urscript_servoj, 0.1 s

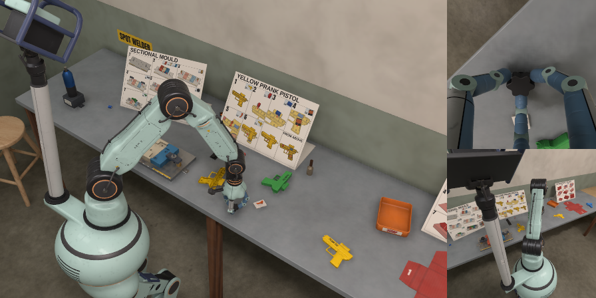R joints 42 32 114 13 28 -73, 309 -302 23, 0 1 -100, 94 34 0, 31, tips 0 -24 146, 19 11 146, -21 12 146. Torso joints 254. Base. Camera -675 -955 1444, 59 42 -68, 58 -82 0
servoj([0.7299, 0.5633, 1.9901, 0.2304, 0.4876, -1.2800])
rq_move(200)
set_thumb([0.000, -0.024, 0.146])
set_index([0.019, 0.011, 0.146])
set_middle([-0.021, 0.012, 0.146])
set_torso([0.254])
set_base([0.000, 0.000, 0.0000])

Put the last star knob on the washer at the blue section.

servoj([0.7338, 0.5247, 1.9930, 0.2169, 0.5226, -1.2680])
rq_move(227)
set_thumb([0.000, -0.014, 0.142])
set_index([0.006, 0.004, 0.140])
set_middle([-0.007, 0.004, 0.139])
